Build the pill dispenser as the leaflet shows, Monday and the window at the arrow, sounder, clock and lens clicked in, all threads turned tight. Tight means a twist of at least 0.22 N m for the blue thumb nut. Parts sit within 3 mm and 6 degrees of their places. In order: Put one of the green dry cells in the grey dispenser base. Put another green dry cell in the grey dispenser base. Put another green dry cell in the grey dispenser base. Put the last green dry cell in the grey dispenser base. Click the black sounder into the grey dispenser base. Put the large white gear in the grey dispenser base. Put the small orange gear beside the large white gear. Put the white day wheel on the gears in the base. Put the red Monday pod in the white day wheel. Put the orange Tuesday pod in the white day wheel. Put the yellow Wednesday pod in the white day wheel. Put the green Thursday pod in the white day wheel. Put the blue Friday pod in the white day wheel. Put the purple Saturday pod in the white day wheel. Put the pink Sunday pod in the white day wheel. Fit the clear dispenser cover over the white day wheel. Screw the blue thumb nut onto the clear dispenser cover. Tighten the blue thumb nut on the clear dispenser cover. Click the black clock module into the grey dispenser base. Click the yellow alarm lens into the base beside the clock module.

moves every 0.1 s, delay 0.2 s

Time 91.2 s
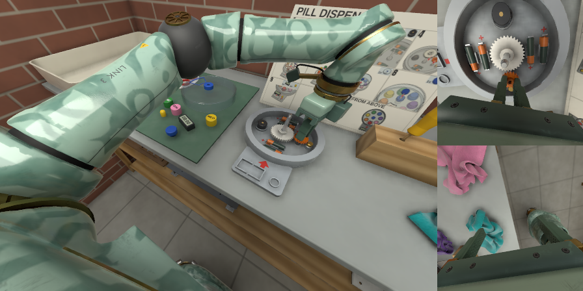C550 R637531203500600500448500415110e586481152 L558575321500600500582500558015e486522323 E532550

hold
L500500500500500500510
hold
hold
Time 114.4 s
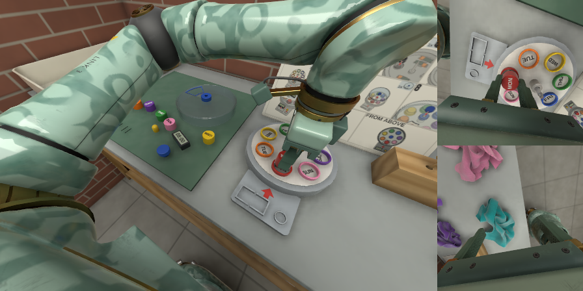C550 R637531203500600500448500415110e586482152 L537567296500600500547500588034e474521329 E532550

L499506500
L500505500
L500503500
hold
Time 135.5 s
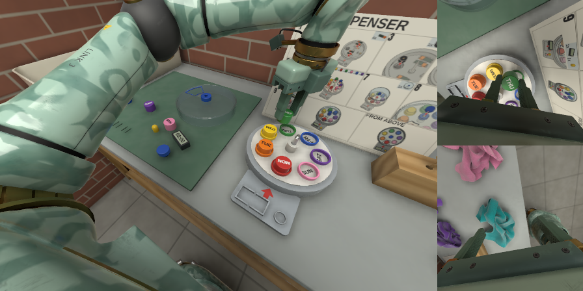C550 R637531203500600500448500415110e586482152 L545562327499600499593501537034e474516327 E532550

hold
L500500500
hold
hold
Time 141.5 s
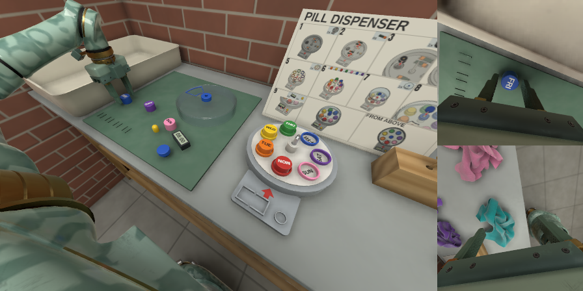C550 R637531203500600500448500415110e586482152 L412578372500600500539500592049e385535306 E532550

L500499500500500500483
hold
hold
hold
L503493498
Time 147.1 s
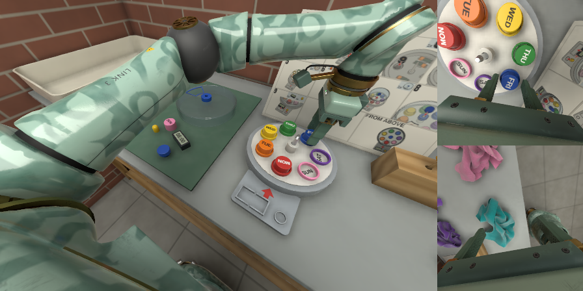C550 R637531203500600500448500415110e586482152 L561569318500600500539500592049e490522320 E532550

L461472514
L451482518e455494521
L445492520
L443498521
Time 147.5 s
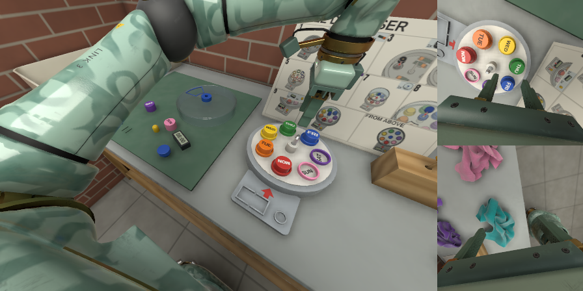C550 R637531203500600500448500415110e586482152 L546556323501600500539500592049e475514326 E532550

L443500520
L443503520
L443504520
L443504520
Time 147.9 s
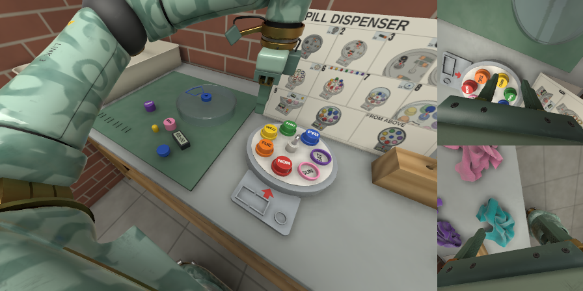C550 R637530203500600500448500415110e586482152 L521556332501600500539500592049e451515332 E532550

L443504520
L443504520
L443504520
L443504521
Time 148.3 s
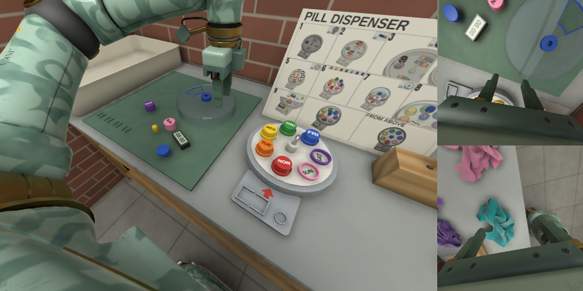C550 R637531203500600500448500415110e586482152 L497558340501600500539500592049e427517330 E532550

L443504521
L443504520
L443505520
L443506520
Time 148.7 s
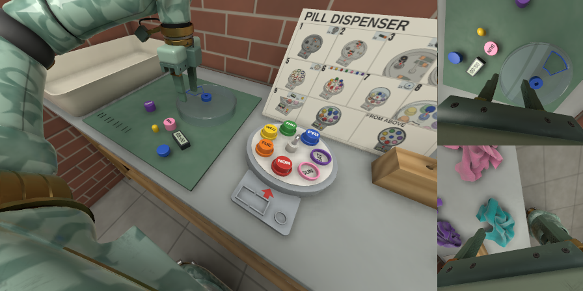C550 R637531203500600500448500415110e586482152 L472559349501600500539500592049e407521323 E532550

L445509520
L447512520
L454515516
L466517511
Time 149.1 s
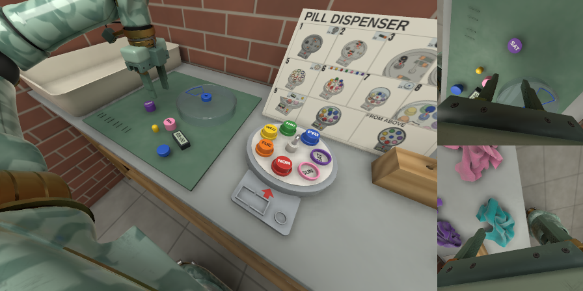C550 R637531203500600500448500415110e586482152 L449563357500600500539500592049e394527314 E532550

L480516507501500500500
L491512504
L496507501
hold
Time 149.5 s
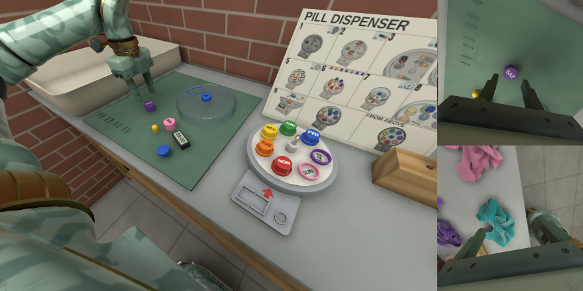C550 R637530203500600500448500415110e586482152 L439570361501600500539500592049e389531310 E532550

L500500500
L500500500
hold
L500505499
L501514499
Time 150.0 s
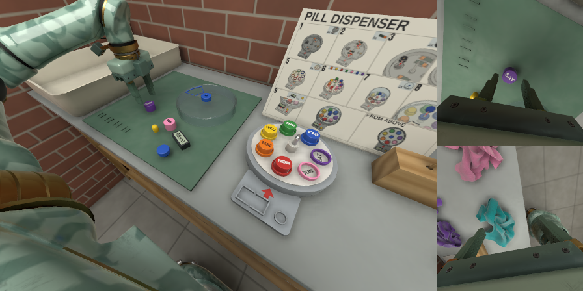C550 R637531203500600500448500415110e586481152 L439571361500600500539500592049e389531310 E532550

L501518499
L500514500
L499508500
hold
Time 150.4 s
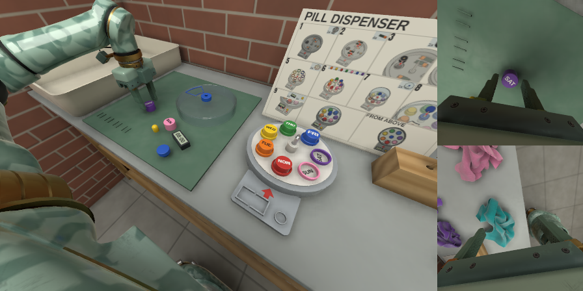C550 R637530203500600500448500415110e586481152 L439577361500600500539500592049e389532310 E532550

hold
L500500499
hold
L500499500500500500483
L500499500
hold
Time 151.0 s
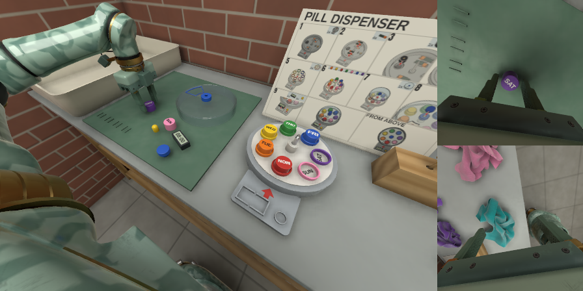C550 R637530203500600500448500415110e586481152 L439578361500600500539499592049e388533310 E532550

hold
L502493498500500500497
L507481496
L520474490
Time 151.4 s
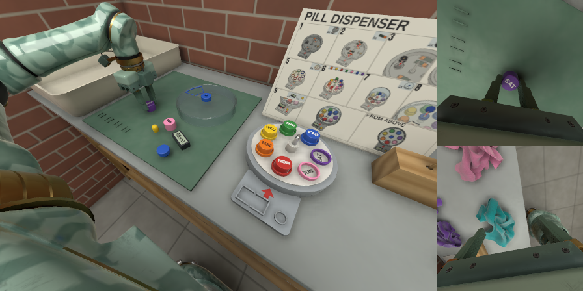C550 R637530203500600500448500415110e586481152 L439577360500600500539500592034e389532310 E532550

L537474482
L548478476
L552482474
L553486474
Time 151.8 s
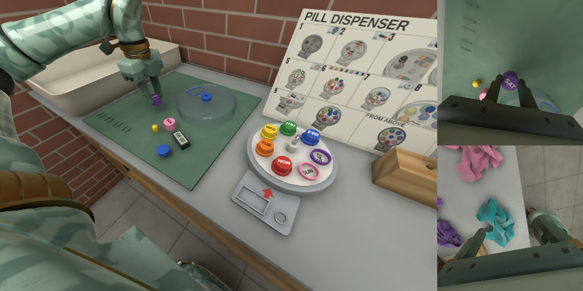C550 R637531203500600500448500415110e586481152 L454566354500600501539499592034e395528315 E532550

L554489474e535484521
L555491473500500500500
L555491473
L555491473
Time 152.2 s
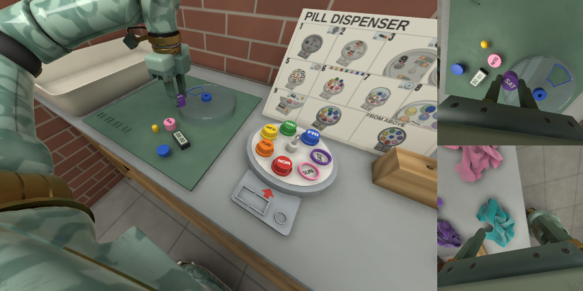C550 R637530203500600500448500415110e586481152 L474562344500600501539500592034e405523322 E532550

L555491473
L555491473
L556491473
L556491474
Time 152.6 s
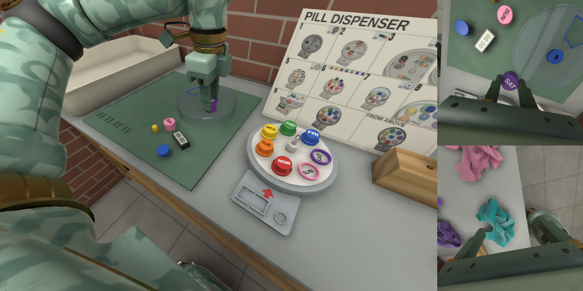C550 R637530203500600500448500415110e586481152 L501557331499600501539500592034e431516331 E532550

L555491474
L555491473
L555491473
L556493473
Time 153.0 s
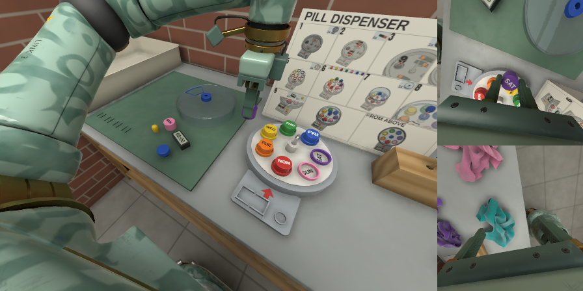C550 R637530203500600500448500415110e586481152 L525553320499600500539500592034e456512331 E532550

L556497473
L554504474
L551514476
L541522481
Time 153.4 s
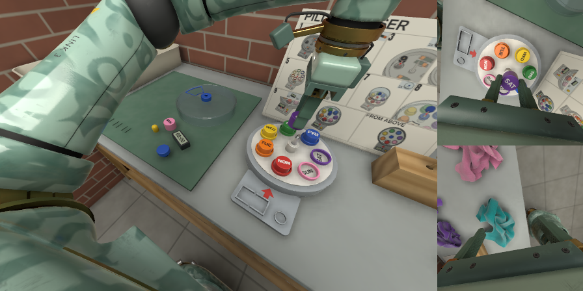C550 R637531203500600500448500415110e586481152 L549552309499600500539500592034e480510322 E532550

L526526488
L512523495500500499500
L504517499
L501509500
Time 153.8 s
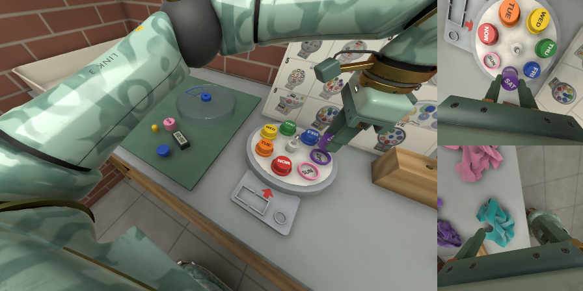C550 R637531203500600500448500415110e585481152 L561562303500600500539500592034e492516317 E532550

L501503500
hold
hold
hold
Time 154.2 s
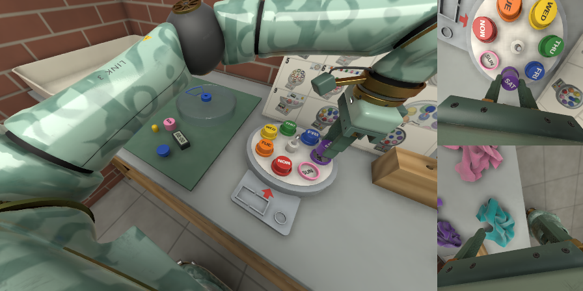C550 R637531203500600500448500415110e586481152 L562565303500600500539500592034e492517317 E532550

L500504499
L500509499
L500510499
L500508500
L500506500
